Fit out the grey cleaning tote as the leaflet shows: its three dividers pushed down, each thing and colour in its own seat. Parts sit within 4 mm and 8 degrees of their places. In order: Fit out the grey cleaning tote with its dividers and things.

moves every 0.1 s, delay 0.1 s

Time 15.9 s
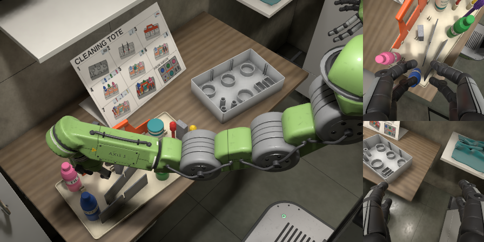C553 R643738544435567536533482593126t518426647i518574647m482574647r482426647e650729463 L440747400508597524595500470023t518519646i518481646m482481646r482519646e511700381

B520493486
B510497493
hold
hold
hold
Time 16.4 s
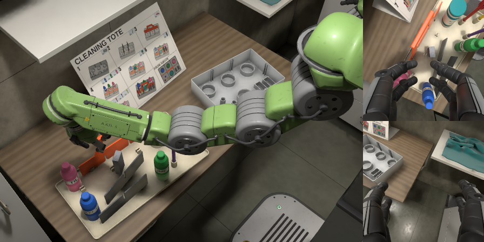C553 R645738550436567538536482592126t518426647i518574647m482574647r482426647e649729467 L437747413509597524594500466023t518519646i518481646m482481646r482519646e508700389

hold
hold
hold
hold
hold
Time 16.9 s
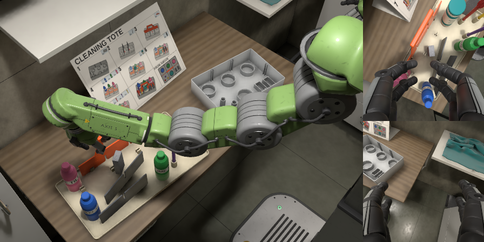C553 R645738550436567538536482592126t518426647i518574647m482574647r482426647e649729467 L437747413509597524594500466023t518519646i518481646m482481646r482519646e507700390

hold
L505503496498502501500t500499500i500501500m500501500r500499500
L508508494496504502500t500496500i500504500m500504500r500496500
L512513492493506503500
L516517489491507504500i500504499m500504499r500496499
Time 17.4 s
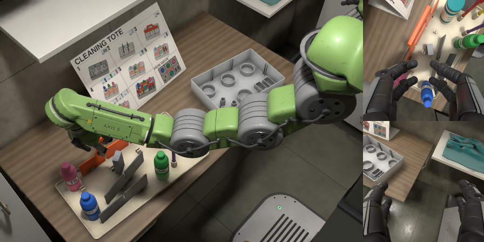C553 R645737550436567538536482592126t518426647i518574647m482574647r482426647e649729467 L439750411508598520593500463018t518517646i518483646m482483646r482517646e510704390

L520522486489509505500t500489496i500516494m500516494r500484494
L522524483488511506500t500497499i500504499m500504499r500496499
L523525482488511507500t500492497i500512496m500512496r500488496
L523526483488511508500t500505502i500493503m500493503r500507503
L523527483488511508500i500493503
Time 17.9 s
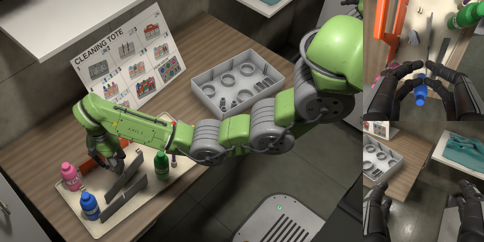C553 R645738550436567538536482592126t518426647i518574647m482574647r482426647e649729467 L448761404500600501585501448001t518510644i518493644m482493644r482507644e522715391

L522526483489510508500
L520525485490509507500t500502501
L516523487492508507500
L511520491495506505500
L506516495497503503500
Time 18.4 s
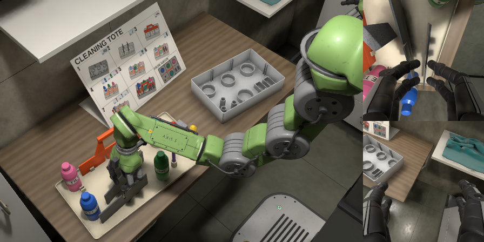C553 R645738550436567538536482592126t518426647i518574647m482574647r482426647e649729467 L459776395484597483574500433013t518515646i518486646m482486646r482514646e544729389

L502509498
hold
hold
L501500499
L501501499
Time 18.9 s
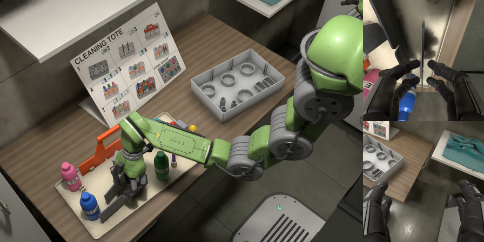C553 R645738550436567538536482592126t518426647i518574647m482574647r482426647e649729467 L460779394482597481573500432013t518515646i518486646m482486646r482514646e545730389

L500504500
L499509501
L499513500
L500515499
L501514499500500500500
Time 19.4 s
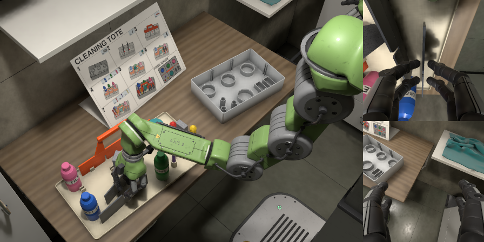C553 R645738550436567538536482592126t518426647i518574647m482574647r482426647e649729467 L459784394482597481573500432013t518515646i518486646m482486646r482514646e545730389

L501511500
L501505500
L501501499
hold
Lt500498500i500503500m500502500r500498500
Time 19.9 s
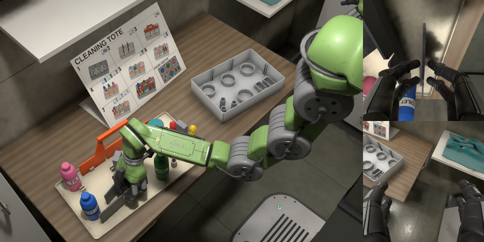C553 R645738550436567538536482592126t518426647i518574647m482574647r482426647e649729467 L459787394482597481573500432013t518515646i518486646m482486646r482514646e545730389

Lt500495500i500505500m500504500r500496500
hold
Lt500495500i500505500m500504500r500496500
Lt500495500i500505500m500504500r500496500
Lt500495500i500505500m500504500r500496500
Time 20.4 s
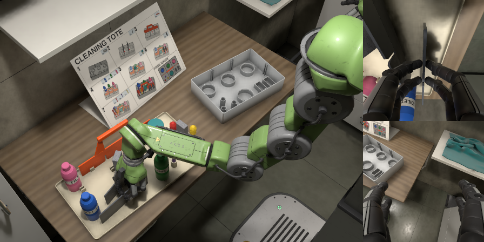C553 R645738550436567538536482592126t518426647i518574647m482574647r482426647e649729467 L459787394482597481573500432002t518509647i518491647m482491646r482509646e545730389

Lt500501499i500500499m500505500r500496500
Lt500497498i500506497m500504498r500497498
Lt500491496i500513494m500510495r500490495
Lt500486494i500519491m500516491r500483491
Lt500489496i500515494m500512494r500487494
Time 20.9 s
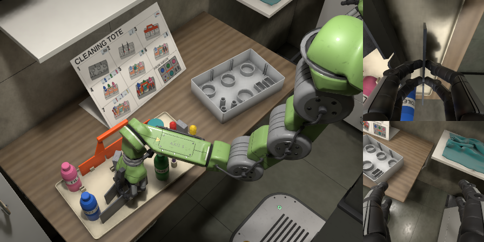C553 R645738550436567538536482592126t518426647i518574647m482574647r482426647e649729467 L459788394482597481573500432000t518507646i518492646m482493646r482507646e546730389

Li500515493
L501498499
L501492499m500512494
L500485500
L500478501500499500500
L502474505500498500500
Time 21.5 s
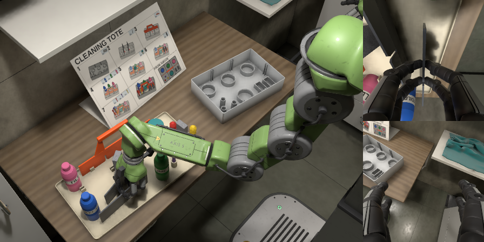C553 R645738550436567538536482592126t518426647i518574647m482574647r482426647e649729467 L459783394482597481573500432000t518507647i518492647m482493646r482507646e545730389

L505469513500497501500t500489495i500516493m500513494r500487494
L509466521501497502500t500488494i500518491m500515493r500485493
L512464527501498502500t500487493i500520490m500517492r500483492
L515462531501500502500t500486493i500521489m500518491r500482491
L519463533501503502500
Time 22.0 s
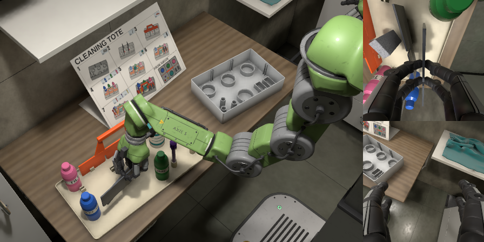C553 R645738550436567538536482592126t518426647i518574647m482574647r482426647e649729467 L463766405480596482576503435000t518507646i518492647m482493646r482507646e546728393

L522465534502508502500
L525470532502513502500e510499507
L528475530501516501500e512501505
L528481528501518501500
L527485527501518500500
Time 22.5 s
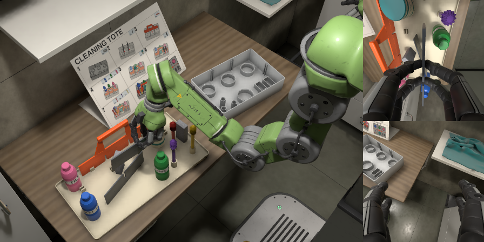C553 R645738550436567538536482592126t518426647i518574647m482574647r482426647e649730467 L475750422472595489560508421000t519507646i518492647m482493646r482507646e552727395

L527490526501518500500e514495500
L528493527501519500500
L529495528501519500500
L530498529500518499500
L530500530500518499500
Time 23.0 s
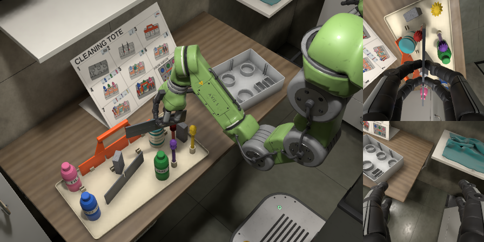C553 R645738550436567538536482592126t518426647i518574647m482574647r482426647e648729467 L490745438469595500530510405000t519507646i518492647m482493646r482507646e559726395

L531502531500519500500
R500499499 L533503532500519500500
L535505532500518499500
L536506534500518499500
L537507535500518499500
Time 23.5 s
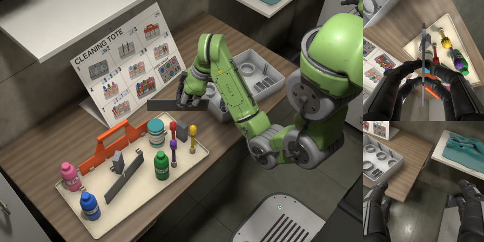C553 R645738550436567538536482592126t518426647i518574647m482574647r482426647e648729467 L507747456471595509497508400000t519507646i518492647m482493646r482507646e564727397

L537508535500518499500
L537509535499517499500
L537509535499516499500
L537509534499516499500
L537510534499517500500
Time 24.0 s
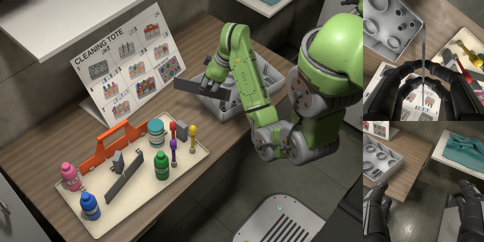C553 R645738550436567538536482592126t518426647i518574647m482574647r482426647e648729467 L527752476476596515466506406000t519507646i518492647m482493646r482507646e566727403

L537510534499516500500
L538511534499516500500
L538510534499516500500
L538510533499516500500
L537511533499516500500
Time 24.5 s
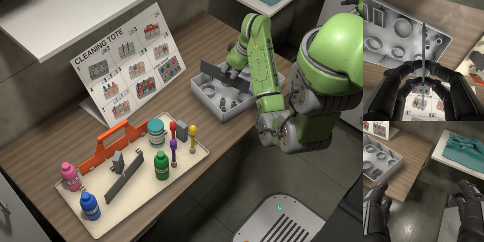C553 R645738550436567538536482592126t518426647i518574647m482574647r482426647e648729467 L547758496480596518440502420000t519507646i518492647m482493646r482507646e570725414

L536512533500515500500
L535512531500514500500
L531512527500513500500
L525512522500510500500
L516512514500507500500
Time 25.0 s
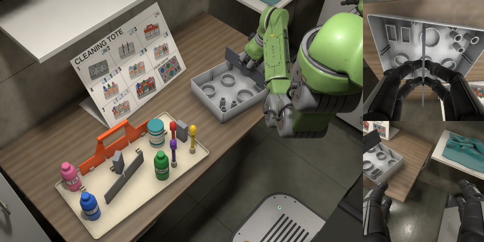C553 R645738550436567538536482592126t518426647i518574647m482574647r482426647e648729467 L566765513484597520421500438000t519507646i518492647m482493646r482507646e575721425

L509511507500504500500
L503507502
hold
hold
hold
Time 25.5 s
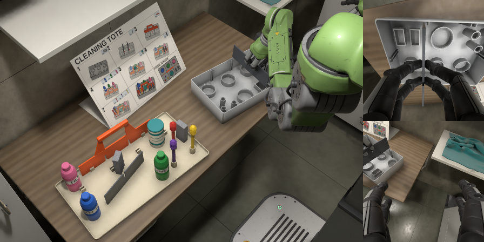C553 R645738550436567538536482592126t518426647i518574647m482574647r482426647e648729467 L569769516485597520419499442000t519507646i518492647m482493646r482507646e575720427

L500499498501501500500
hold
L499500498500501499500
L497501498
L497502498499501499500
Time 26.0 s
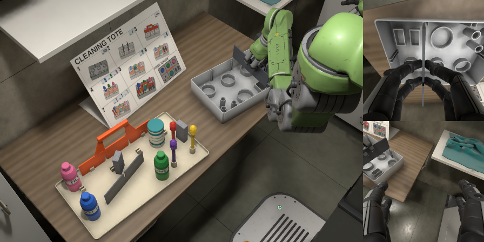C553 R645738550436567538536482592126t518426647i518574647m482574647r482426647e648729467 L569769516486597521418500443000t519507646i518492647m482493646r482507646e575721426

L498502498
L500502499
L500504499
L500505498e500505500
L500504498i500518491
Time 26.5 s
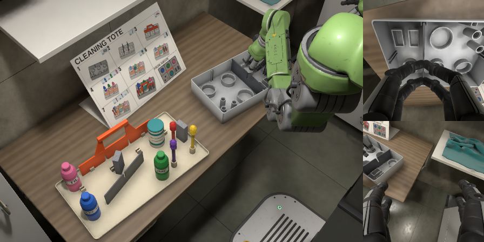C553 R645738550436567538536482592126t518426647i518574647m482574647r482426647e648729467 L568771516487597520417500444000t519505646i518495645m482495645r482504645e575721427

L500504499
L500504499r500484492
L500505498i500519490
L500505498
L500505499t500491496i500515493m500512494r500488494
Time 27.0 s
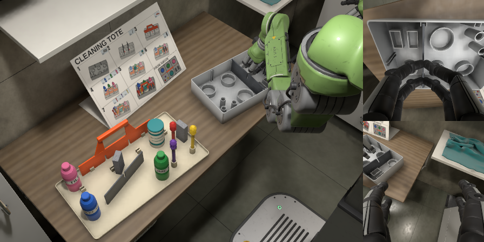C553 R645738550436567538536482592126t518426647i518574647m482574647r482426647e649730467 L568774516487597520417500444000t519505646i518495646m482495645r482505645e575722426

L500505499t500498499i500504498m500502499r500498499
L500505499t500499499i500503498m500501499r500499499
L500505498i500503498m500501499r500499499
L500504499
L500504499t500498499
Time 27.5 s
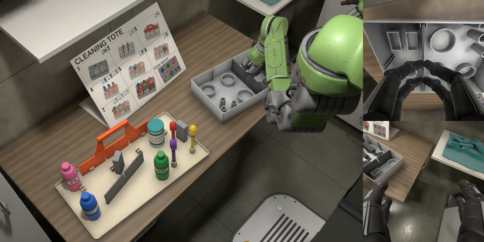C553 R645738550436567538536482592126t518426647i518574647m482574647r482426647e649730467 L568777516487597520417500444000t519507646i518494646m482493645r482507645e575723426

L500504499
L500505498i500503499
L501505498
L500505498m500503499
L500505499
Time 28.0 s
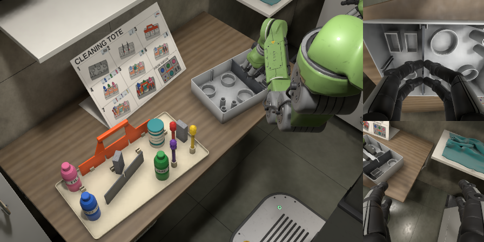C553 R645738550436567538536482592126t518426647i518574647m482574647r482426647e649730467 L568780516487597520417500444000t519507646i518494646m482493645r482507645e575723426

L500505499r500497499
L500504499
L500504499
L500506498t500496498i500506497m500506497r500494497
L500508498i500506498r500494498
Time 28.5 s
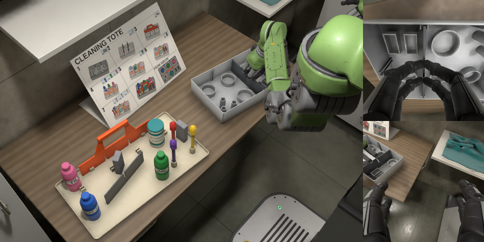C553 R645738550436567538536482592126t518426647i518574647m482574647r482426647e649730467 L568782516487597520417500444000t518506646i518495645m482493645r482507645e575723426

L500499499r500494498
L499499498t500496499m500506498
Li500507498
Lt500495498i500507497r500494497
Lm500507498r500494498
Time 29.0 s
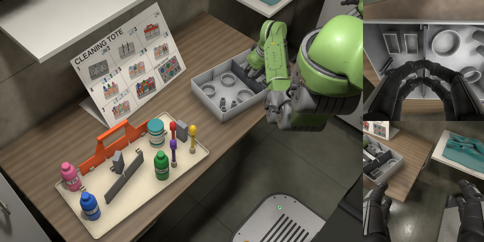C553 R645738550436567538536482592126t518426647i518574647m482574647r482426647e649730467 L568782516487597520417500444000t518506646i518495646m482494645r482506645e575723426

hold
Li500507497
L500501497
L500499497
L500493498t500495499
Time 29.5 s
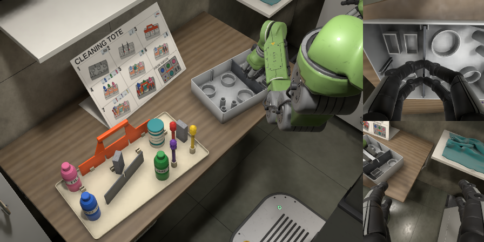C553 R645738550436567538536482592126t518426647i518574647m482574647r482426647e649730467 L568782516487597520417500444000t518505645i518495646m482494646r482506646e575723426

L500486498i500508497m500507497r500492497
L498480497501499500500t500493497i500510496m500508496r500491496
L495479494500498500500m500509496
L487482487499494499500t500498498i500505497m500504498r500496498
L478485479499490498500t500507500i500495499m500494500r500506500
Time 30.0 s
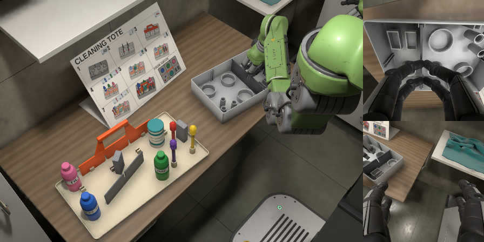C553 R645738550436567538536482592126t518426647i518574647m482574647r482426647e649730467 L566773513486597520420501440000t518506646i518494646m482494646r482506646e574723424

L470487470499486498500t500512500i500488500m500488500r500512500
L465487466499484498500t500511501i500487501m500488501r500512501
L463488463499482497500
L462488462499481497500
L461488462499481497500t500501500
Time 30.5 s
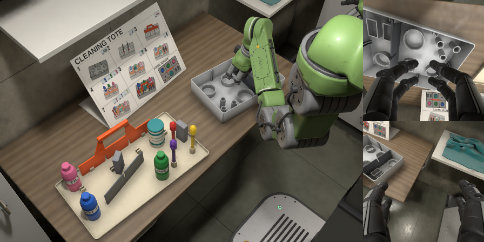C553 R645738550436567538536482592126t518426647i518574647m482574647r482426647e649730467 L548766496486598515441504420021t518518647i518481647m482482647r482518647e568726413

L461489462499482497500
L461489462499482497500
L461489462499481497500
L461490462499481497500
L461491461500481497500e492500487
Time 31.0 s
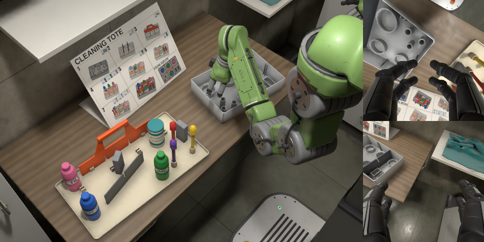C553 R645738550436567538536482592126t518426647i518574647m482574647r482426647e649730467 L528761476488599510471507405022t518519647i518481647m482481647r482519647e564726403

L461491461500481497500e492500488
L461492461500482497500e492499490
L461493461500482497500
L461495461500481497500
L461496461500481497500
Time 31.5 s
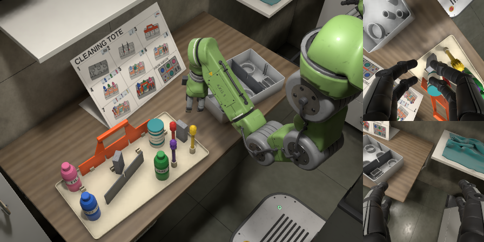C553 R645738550436567538536482592126t518426647i518574647m482574647r482426647e649729467 L507757455492599508505509401022t518519647i518481647m482481647r482519647e560725397

L461497461500482498500
L462499460500482497500
L462501460500482497500
L462504460500483497500
L462506460501483496500
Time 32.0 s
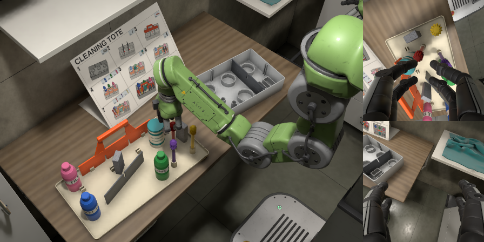C553 R645738550436567538536482592126t518426647i518574647m482574647r482426647e649729467 L487757434496600507538508408022t518519647i518481647m482481647r482519647e552722394

L463509461501482496500
L463511462500482496500
L462515464500482495500
L462519466501483495500
L463523469502483495500
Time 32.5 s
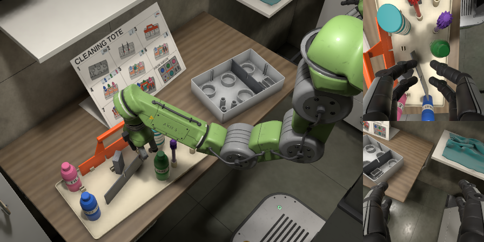C553 R645738550436567538536482592126t518426647i518574647m482574647r482426647e649729467 L467764414504600509567504425022t518519647i518481647m482481647r482519647e537719391

L464525474502483496500
L468526479501485496500
L474524484501488497500
L483520489501492499500
L491516494501495501500
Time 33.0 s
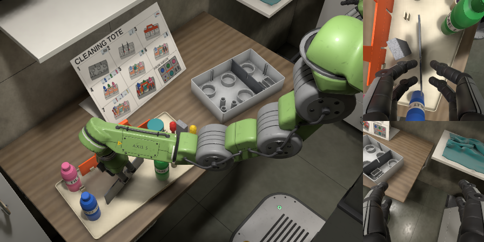C553 R645738550436567538536482592126t518426647i518574647m482574647r482426647e649729467 L452777404510599514583499444022t518519647i518481647m482481647r482519647e522715387

L497509498
hold
hold
L501500500500500500500
hold
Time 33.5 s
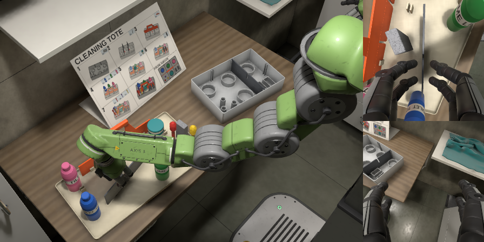C553 R645738550436567538536482592126t518426647i518574647m482574647r482426647e649729467 L451780403509599514584500446022t518519647i518481647m482481647r482519647e522715387

hold
hold
L501499500
hold
L500499501
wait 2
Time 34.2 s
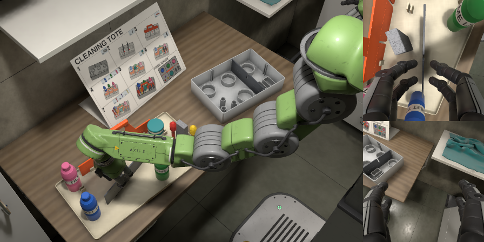C553 R645738550436567538536482592126t518426647i518574647m482574647r482426647e649729467 L451780404509599514584500446022t518519647i518481647m482481647r482519647e522714387

L501499499
hold
L502503500
L502510501
L502514501
L501515500
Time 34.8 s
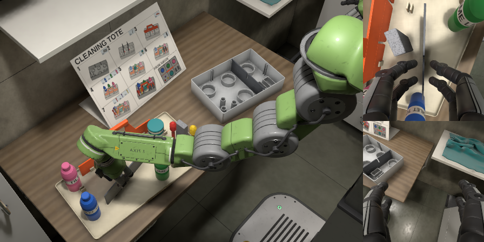C553 R645738550436567538536482592126t518426647i518574647m482574647r482426647e649729467 L451783404509599514584500446022t518519647i518481647m482481647r482519647e522715387

L501511499
hold
L501500499
hold
Lt500494500i500505500m500505500r500495500
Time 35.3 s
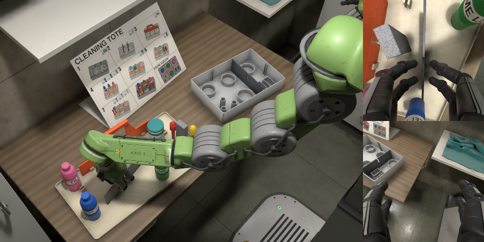C553 R645738550436567538536482592126t518426647i518574647m482574647r482426647e649729467 L451787404509599514584500446022t518519647i518481647m482481647r482519647e522715387

hold
Lt500494500i500505500m500505500r500495500
Lt500494500i500505500m500505500r500495500
Lt500495500i500505500m500505500r500495500
Lt500495500i500505500m500505500r500495500
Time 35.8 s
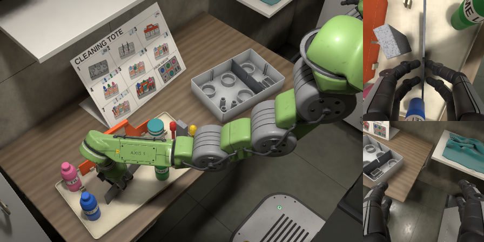C553 R645738550436567538536482592126t518426647i518574647m482574647r482426647e649729467 L451787404509599514584500446005t518509647i518488647m482488647r482512647e522715387

Lt500495500i500506500m500506500r500495500
Lt500499500i500506500m500506500r500495500
Lt500497498i500504498m500504498r500497498
Lt500491495i500511494m500511494r500490494
Lt500486493i500517491m500517491r500482491
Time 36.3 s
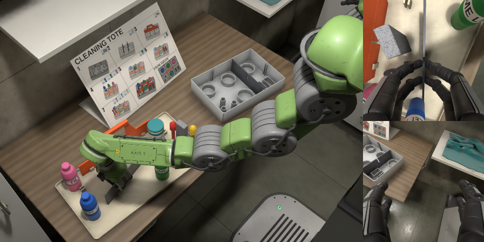C553 R645738550436567538536482592126t518426647i518574647m482574647r482426647e649729467 L451787404509599514584500446000t518507647i518491647m482492647r482508646e522715387

Lt500485493i500520490m500519490r500481490
hold
Lr500482491
L501495500
L500489500
L501482500500499500500
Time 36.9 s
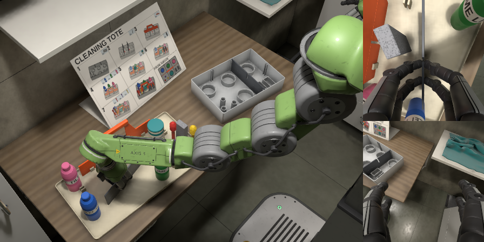C553 R645738550436567538536482592126t518426647i518574647m482574647r482426647e649729467 L451786404509599515584500446000t518506646i518492647m482493646r482507646e522715387

L502477501500498500500
L505472507501495500500
L510470515501490500500
L514469523501486500500e512503507
L517469529501484499500e513504509
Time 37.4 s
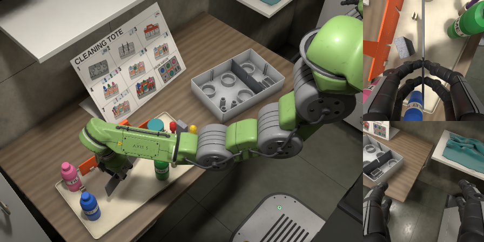C553 R645738550436567538536482592126t518426647i518574647m482574647r482426647e649730467 L453772408506599516589501455000t518506646i518492647m482493646r482507646e527716389

L519472534501483499500e513501511
L520476539501483500500
L521480543501485500500
L523484544501488499500
L524488545501489499500
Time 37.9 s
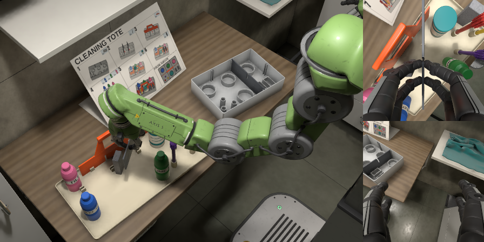C553 R645738550436567538536482592126t518426647i518574647m482574647r482426647e648729467 L463759429501598518599502483000t518506646i518492647m482493646r482507646e535716396

L525491544501490500500
L526494543501492500500
L528495543502492500500
L530497542501492499500
L532498540501493499500
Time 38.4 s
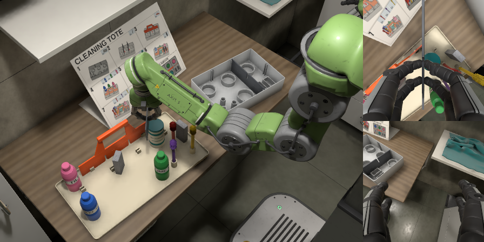C553 R645738550436567538536482592126t518426647i518574647m482574647r482426647e648729467 L477756453497598519600503500000t518506646i518492647m482493646r482507646e542715403

L534500538501493500500
L536502536501492500500
L539502533501491499500e516505509
L541503530500490499500
L543504528500490499500
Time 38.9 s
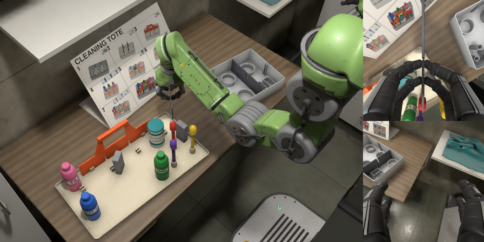C553 R645738550436567538536482592126t518426647i518574647m482574647r482426647e649730467 L496756473495598519599502516000t518506646i518492647m482493646r482507646e550717408

L544505526500490499500
L545505524500490499500
L546506522501489499500
L546505520501489499500
L547506519500489499500
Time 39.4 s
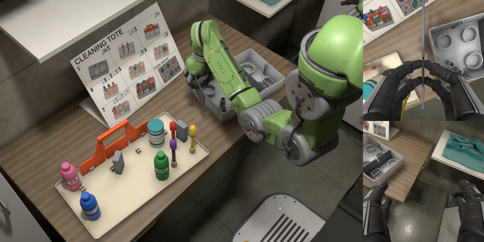C553 R645738550436567538536482592126t518426647i518574647m482574647r482426647e649730467 L519760488492598517594501535000t518506646i518492647m482493646r482507646e560717411

L547507518500489499500i500520489
L546507517500489499500e514501507
L541508515500490499500e512501509
L535509513500492499500e510500508
L526510509501494499500e508500506
